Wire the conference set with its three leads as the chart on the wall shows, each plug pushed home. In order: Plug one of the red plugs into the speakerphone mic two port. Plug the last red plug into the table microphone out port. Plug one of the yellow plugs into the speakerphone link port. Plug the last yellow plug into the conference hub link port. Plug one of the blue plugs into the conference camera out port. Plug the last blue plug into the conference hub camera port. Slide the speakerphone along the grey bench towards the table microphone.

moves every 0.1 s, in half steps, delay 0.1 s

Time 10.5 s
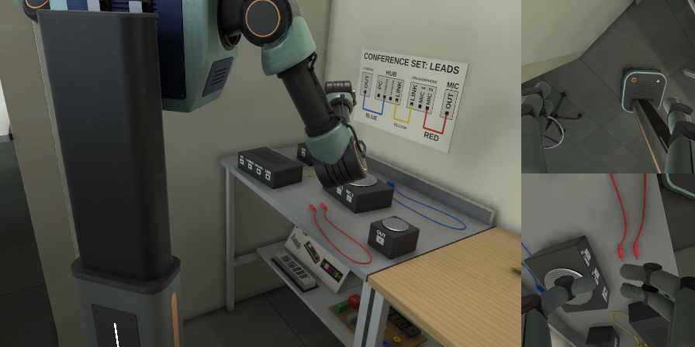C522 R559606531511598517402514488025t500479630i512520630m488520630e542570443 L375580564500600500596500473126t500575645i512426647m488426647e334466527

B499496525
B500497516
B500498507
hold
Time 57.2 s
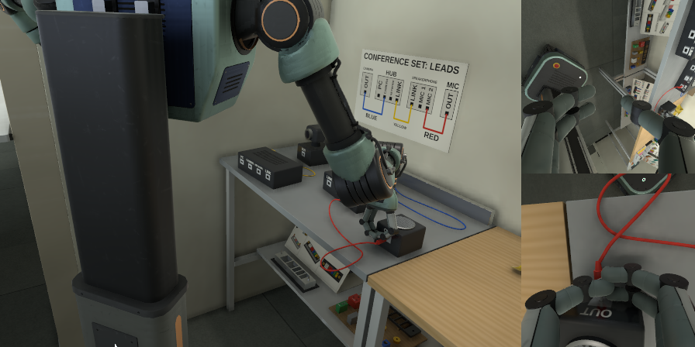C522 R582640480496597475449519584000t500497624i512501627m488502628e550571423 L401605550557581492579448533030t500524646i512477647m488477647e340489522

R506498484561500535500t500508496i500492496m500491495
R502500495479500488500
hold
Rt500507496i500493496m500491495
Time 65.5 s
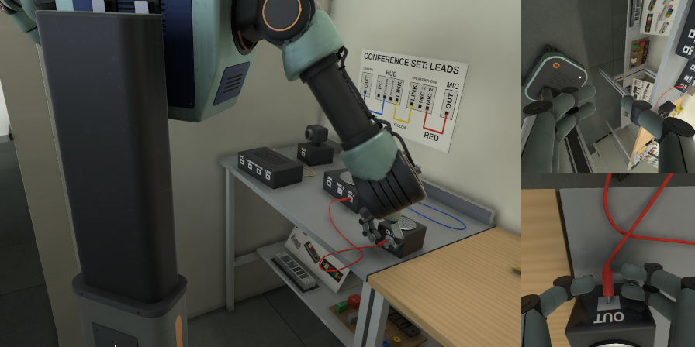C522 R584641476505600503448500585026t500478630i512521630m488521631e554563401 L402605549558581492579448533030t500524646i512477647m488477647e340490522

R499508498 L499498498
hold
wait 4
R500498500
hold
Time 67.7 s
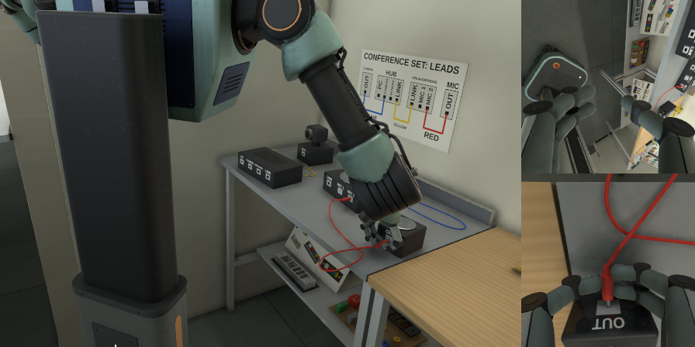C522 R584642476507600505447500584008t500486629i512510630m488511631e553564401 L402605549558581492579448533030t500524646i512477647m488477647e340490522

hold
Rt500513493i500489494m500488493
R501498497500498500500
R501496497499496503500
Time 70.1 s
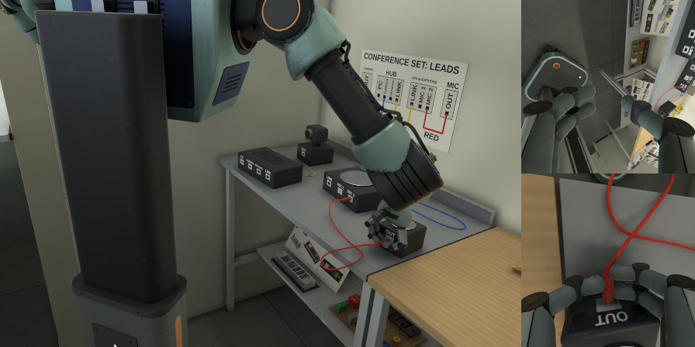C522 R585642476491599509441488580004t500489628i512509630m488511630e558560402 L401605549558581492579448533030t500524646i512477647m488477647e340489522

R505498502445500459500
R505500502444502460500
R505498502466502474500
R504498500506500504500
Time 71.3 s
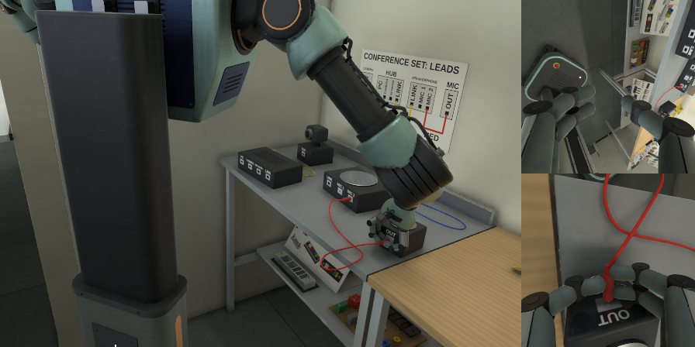C522 R585641477480594526444467576004t500489627i512509630m488511630e563555397 L401604549558581492579448533030t500524646i512477647m488477647e340489522

R503500501472500478500
R503500501453500467500
R504500503448502465500
R504500503446502461500
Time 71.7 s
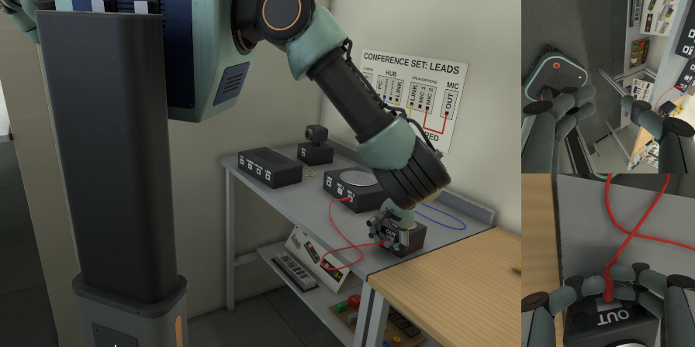C522 R585641477488598515441481579004t500489627i512509630m488511630e560558400 L401604549557581492579448533030t500524646i512477647m488477647e340489522

R505500502446502461500
R505500502446500461500
R504500500449500462500
R504500500482500486500
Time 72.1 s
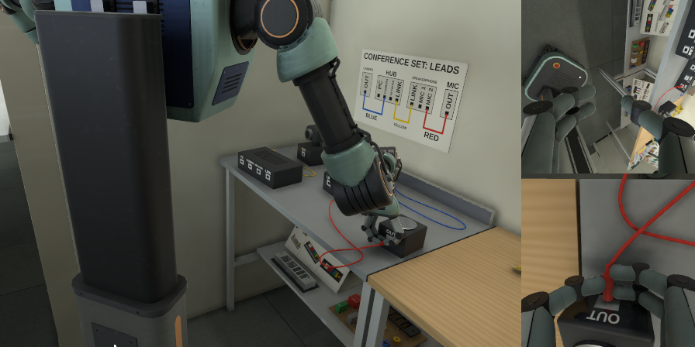C522 R586641476515596476443528577004t500489628i512509630m488511630e545572418 L401605549558581492579448533030t500524646i512477647m488477647e340489522

R504500500523500516500
R507500497548500531500
R505500497555500536500
R504500498554500539500
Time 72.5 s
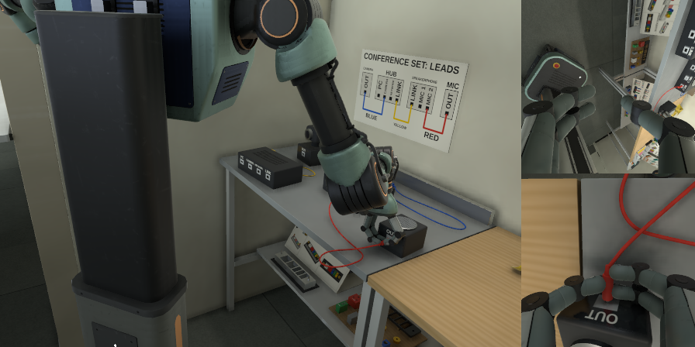C522 R586641476511598483442520579004t500489628i512509630m488510630e548570414 L401605549558581492579448533030t500524646i512477647m488477647e340490522

R504500500554502539500
R503500501553502537500
R503500501552502535500
R504500500529502519500
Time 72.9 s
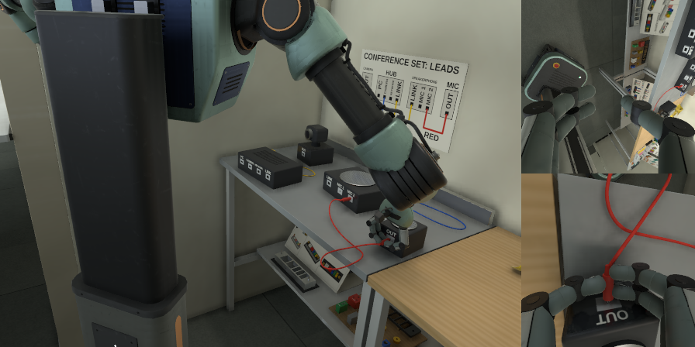C522 R585641477483596521442473577004t500489628i512509630m488510630e562556399 L401604549558581492579448533030t500524646i512477647m488477647e340489522

R503500501490502494500
R503500501463500473500
R504502503451500466500
R505502502447502463500
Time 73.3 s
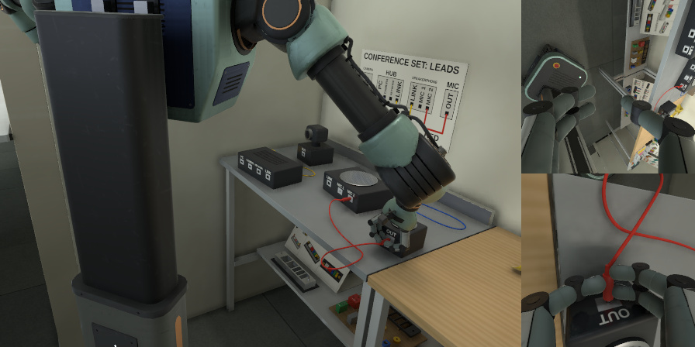C522 R586641477484597520442474577004t500489628i512509630m488511630e562557399 L401604549558581492579448533030t500524646i512477647m488477647e340489522

R505500502446502461500
R507502501446502461500
R507502501446500461500
R504500500459500469500
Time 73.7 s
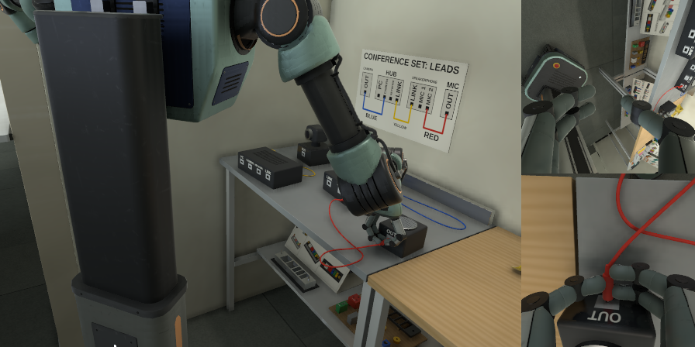C522 R586641476511598482442521579004t500489628i512509630m488510630e548571415 L401605549558581492579448533030t500524646i512477647m488477647e340489522

R504500500498500496500
R506500499535500523500
R507500497552500535500
R505500497555500538500
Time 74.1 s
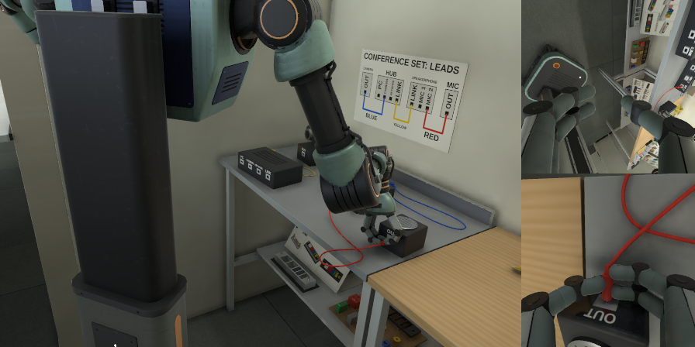C522 R586641476515596477443527577004t500489628i512509630m488510630e546572418 L401605550558581492579448533030t500524646i512477647m488477647e340490522

R504502500554500539500
R503502501554502539500
R503500501551502538500
R504500500547502533500
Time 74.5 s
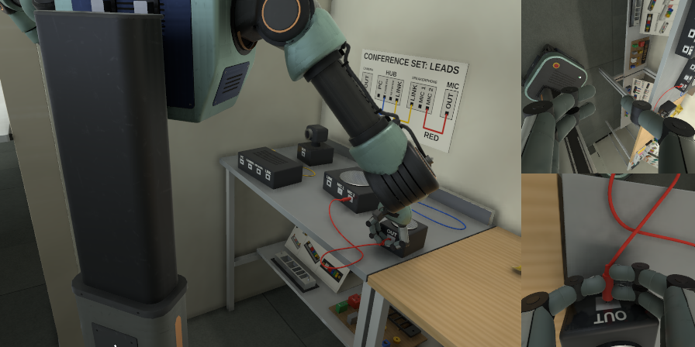C522 R586641477487598515441480578004t500489628i512509630m488510629e560558401 L401604549558581492579448533030t500524646i512477647m488477647e340489522

R504500500515502508500
R503502501478502482500
R502502504456502468500
R504502503448502465500
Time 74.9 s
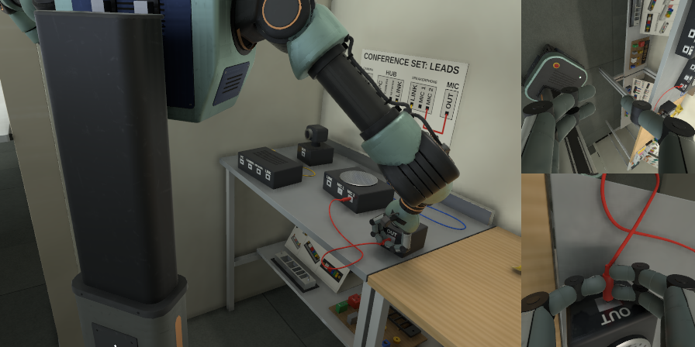C522 R586641477481595525443468576004t500489628i512509630m488510629e563555398 L401604549558581492579448533030t500524646i512477647m488477647e340489522

R505502502447502463500
R505502502446502461500
R507502501445500459500
R507502501446500461500
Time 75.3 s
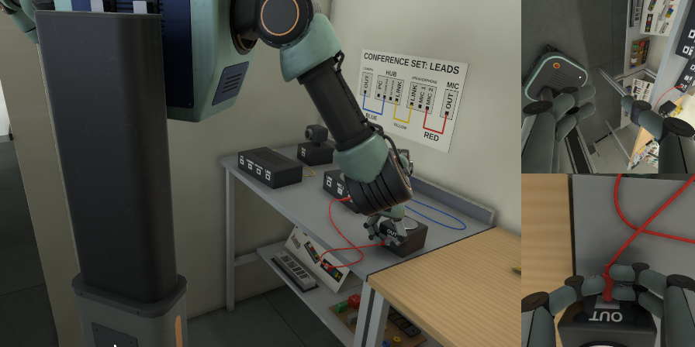C522 R587641477507599488441514580004t500489628i512509630m488510629e551569412 L401605549558581492579448533030t500524646i512477647m488477647e340489522

R505500502474502481500
R504500500516500510500
R507502497545500530500
R507502497553500537500
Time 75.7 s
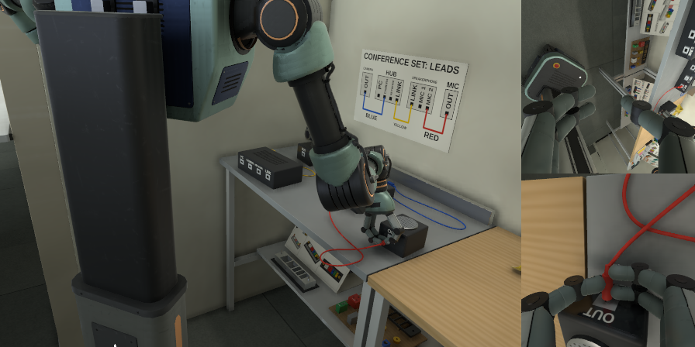C522 R587641477518594472444533576004t500488628i512509630m488510629e544573421 L401605550558581492579448533030t500524646i512477647m488477647e341489522

R506500499542500529500
hold
R504502503506502504500
hold
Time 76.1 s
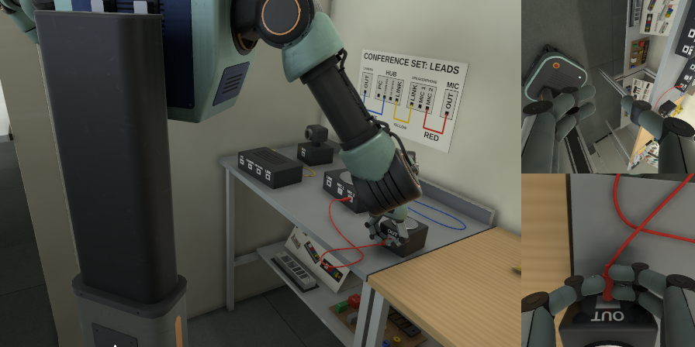C522 R587641477500600499440501580004t500489628i512509630m488510629e555565407 L401604549558581492579448533030t500524646i512477647m488477647e340489522

hold
R504500500
R504498500
R504500500516500510500
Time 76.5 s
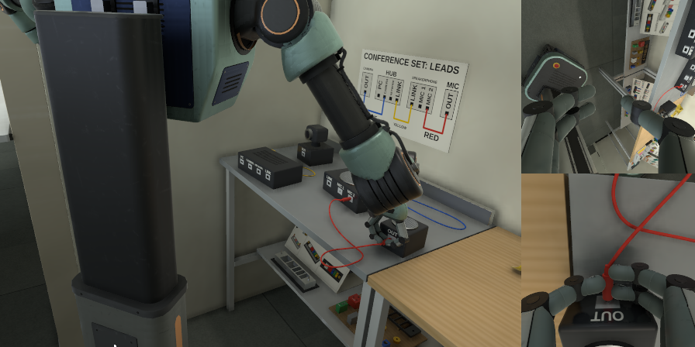C522 R587641477499600499441500581004t500489628i512509630m488510630e556564407 L401605549558581492579448533030t500524646i512477647m488477647e340489522

R504500498536500525500
R504500498549500534500
R504500498553500537500
R504498498533502522500
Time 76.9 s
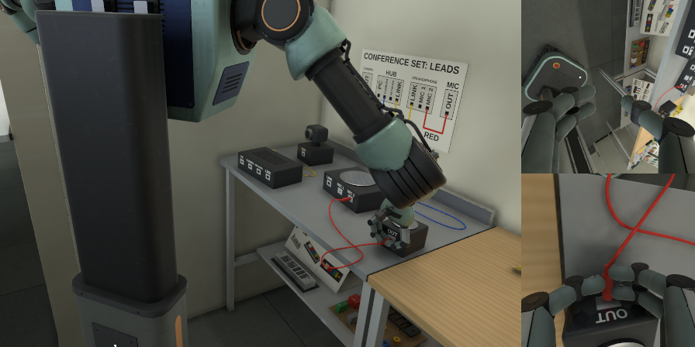C522 R586641477484597520442474577004t500489628i512509630m488510630e562556399 L401605549558581492579448533030t500524646i512477647m488477647e340490522

R503500501493502494500
R501502502463500473500
R501500502453502465500
R503502501449502462500
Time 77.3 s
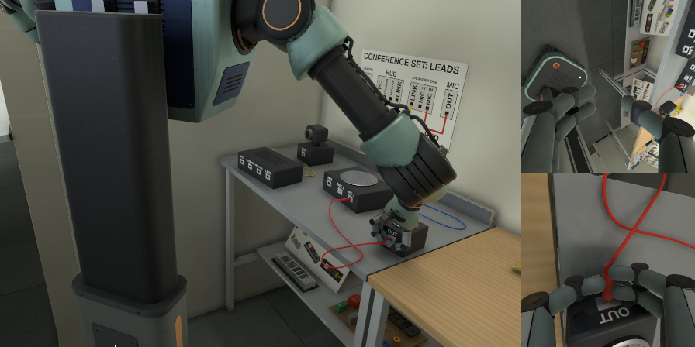C522 R587641477483596521442473577004t500489629i512509630m488510630e562556399 L401604549558581492579448533030t500524646i512477647m488477647e340489522

R503502501446502461500
R504502500446502461500
R504502500446500461500
R504500500454500468500
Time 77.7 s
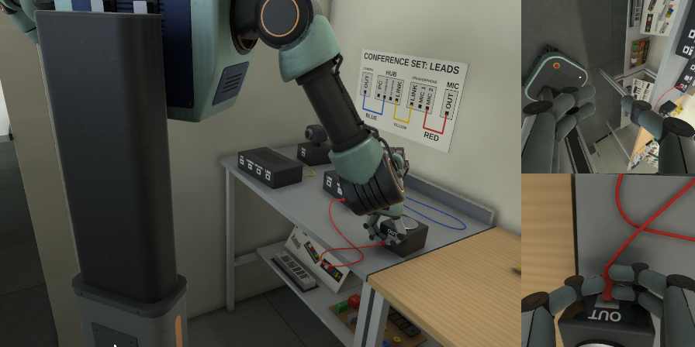C522 R587641477511598484442520579004t500489629i512509630m488510630e549570415 L401605549558581492579448533030t500524646i512477647m488477647e340489522

R504500500493500494500
R505500497533500522500
R506500495552500535500
R507500497553500537500
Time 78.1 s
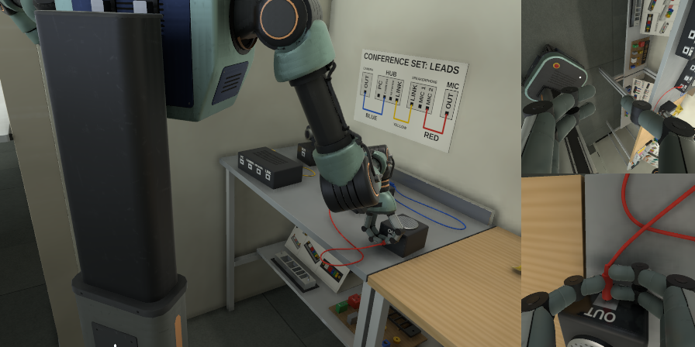C522 R587641477515596476443528577004t500488629i512509630m488510630e546572418 L401605550558581492579448533030t500524646i512477647m488477647e340490522

R505502497553500537500
R504502498553502537500
R502500499553502537500
R502500499550502536500
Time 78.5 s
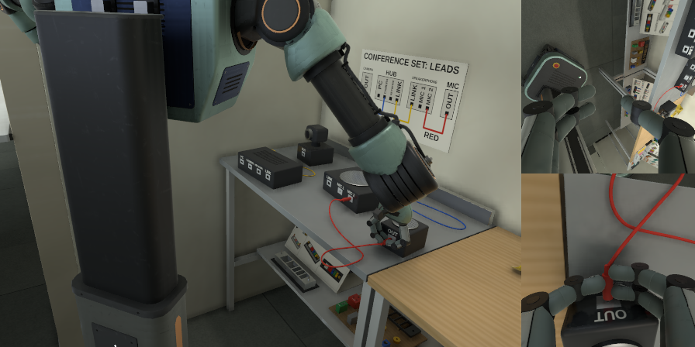C522 R587641477489598514441482579004t500488629i512509630m488510630e560559402 L401604549558581492579448533030t500524646i512477647m488477647e340489522

R504500500519502513500
R503500501480502485500
R501502502457500469500
R503502501450500464500
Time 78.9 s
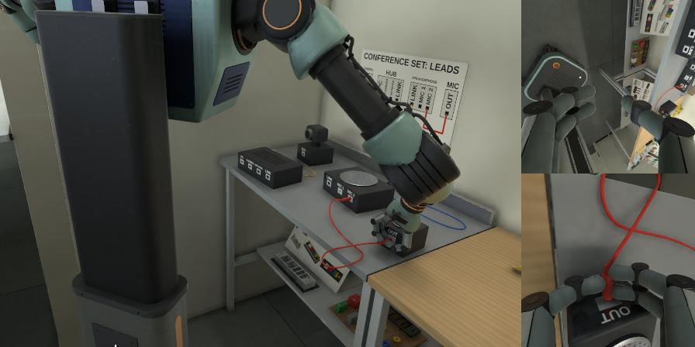C522 R587641478480595526444467576004t500488629i512509630m488510630e563555399 L401604549558581492579448533030t500524646i512477647m488477647e340489522

R503502501448502460500
R504502500448502460500
R506502499447502463500
R506502499445502462500
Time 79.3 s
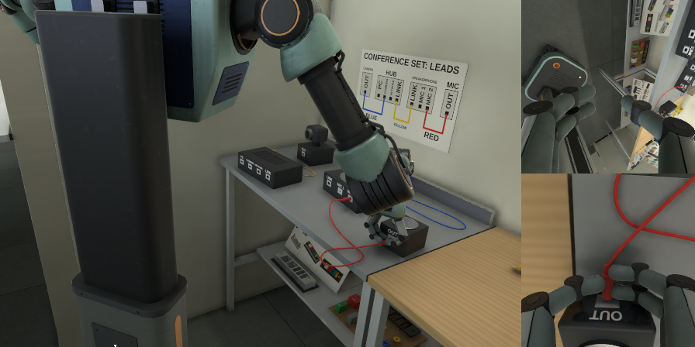C522 R587641477507599489441513580004t500488629i512509630m488510630e552568412 L401605549558581492579448533030t500524646i512477647m488477647e340489522

R504502500469500477500
R504502500512500507500
R505502497542500529500
R506500495553500537500
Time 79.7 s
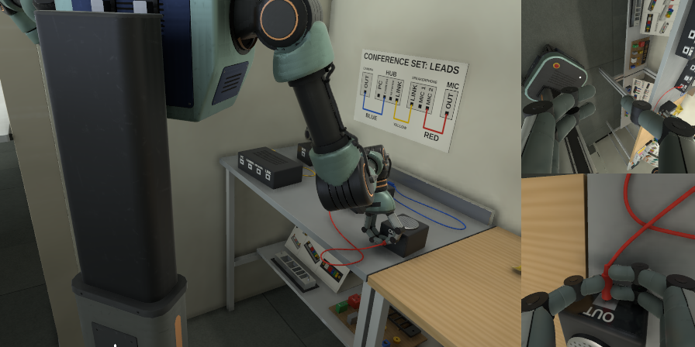C522 R588641477519594471444534576004t500488629i512509630m488509630e544573422 L401605550558581492579448533030t500524646i512477647m488477647e341489522

R505500497543500531500
R504500500523500516500
hold
hold
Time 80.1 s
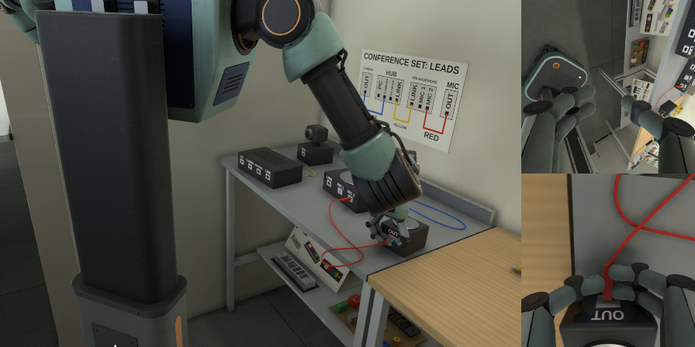C522 R587641477499600499440501580004t500488629i512509630m488510630e556564408 L401604549558581492579448533030t500524646i512477647m488477647e340490522

hold
R500500500t500507496i500494498m500494498
R498500496t500501500i500499500m500499500
R496502497t500498500i500502500m500501500
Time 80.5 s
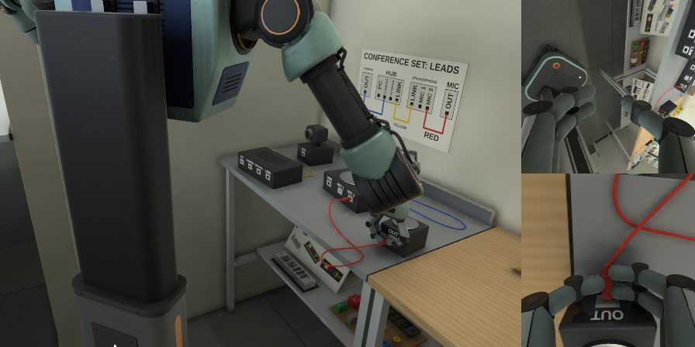C522 R587641477499600499440500580004t500488629i512508630m488510630e556564407 L401605549558581492579448533030t500524646i512477647m488477647e340489522

R496502497t500497500i500503500m500503500
Rt500496500i500505500m500504500
Rt500492500i500509500m500509500
Rt500490501i500510500m500509500
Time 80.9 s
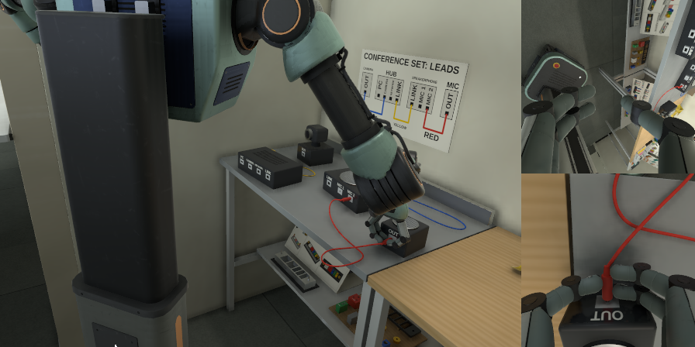C522 R587641477499600499441500580010t500485629i512511630m488512630e556564407 L402605549557581492579448533030t500524646i512477647m488477647e340490522

Rt500494500
Rt500498500
R499496498
R498478496
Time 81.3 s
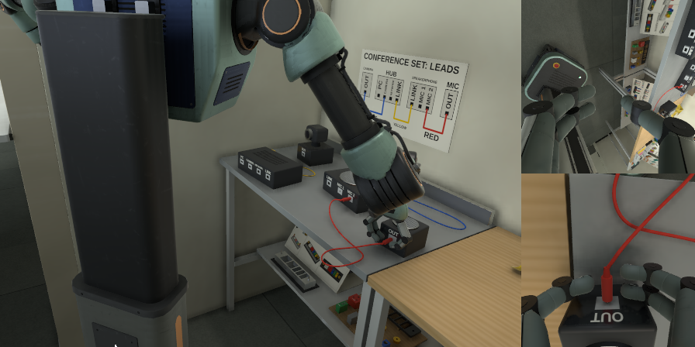C522 R587641477499600499441500580027t500477629i512520630m488521630e556564407 L402605549558581492579448533030t500524646i512477647m488477647e340490522

R497454495502498499500
R497432495500482500500
R498424496500462500500
R505430502502446499500
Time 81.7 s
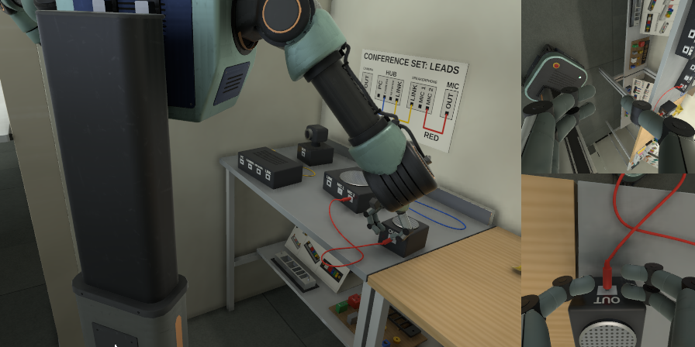C522 R586633476500600500437500577027t500477629i512521630m488521630e560559403 L402605549558581492579448533030t500524646i512477647m488477647e340490522

R511450506502436499500
R516470510502432495500
R519484513503432492500
R521492512504432489500
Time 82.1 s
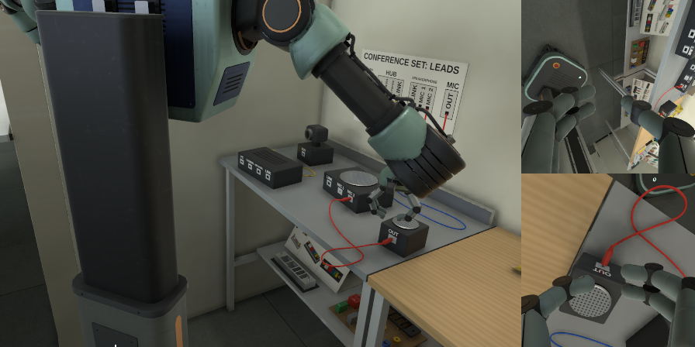C522 R589621478502600501409501542027t500477629i512521630m488521630e567552401 L402605549558581492579448533030t500524646i512477647m488477647e340490522

R521494512503432488500
R521494512503432488500
R522494514500432487500
R521494512499432485500
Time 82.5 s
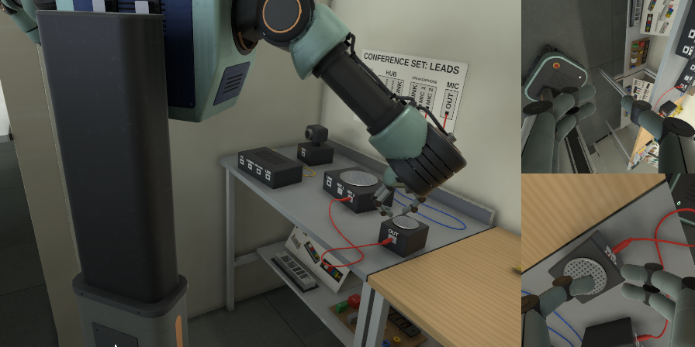C522 R593620481508599506401509492027t500477629i512521630m488521630e568552402 L402605549557581492579448533030t500524646i512477647m488477647e340490522

R519494511500436487500
R515494508499450489500
R511494504498466492500
R505496502500484496500
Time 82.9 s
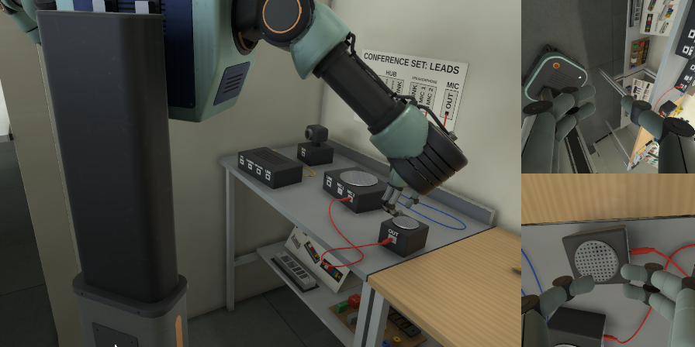C522 R598619484514598510416517449027t500477629i512521630m488521630e568551402 L402605549558581492579448533030t500524646i512477647m488477647e340490522

R502498499499494498500
hold
hold
Rt500500501i500500501m500500501
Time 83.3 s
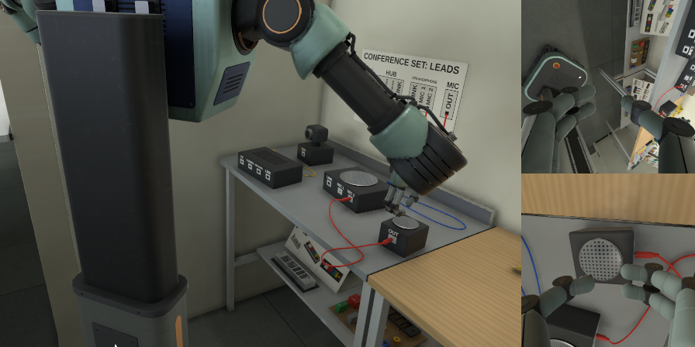C522 R599619485515598511420519442027t500477629i512521630m488521630e568552402 L402605549557581492579448533030t500524646i512477647m488477647e340490522

Rt500490507i500510507m500510507
Rt500464512i500537513m500536513
Rt500437503i500564505m500564505
Rt500435491i500567492m500567492
Rt500456486i500544487m500544487
